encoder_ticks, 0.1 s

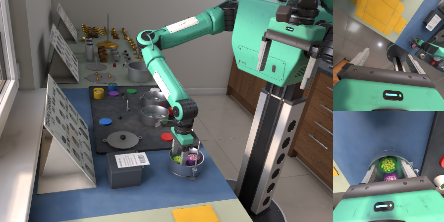R joints 71 17 -108 94 -111 69 100, 494 -11 813, -1 0 -100, -28 -96 0, 72. L joints 112 59 -87 104 -73 107 -132, 532 332 1286, 0 -1 -100, 0 -100 1, 110. Torso joints 735. Base. Camera 1168 691 1504, -57 -68 -46, -80 60 10
2855,2245,822,3117,786,2832,3180,72,3318,2716,1057,3233,1215,3269,550,110,735,0,0,2048

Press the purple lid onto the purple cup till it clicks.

2890,2259,845,3163,813,2868,3191,72,3318,2716,1057,3234,1215,3269,550,110,735,0,0,2048
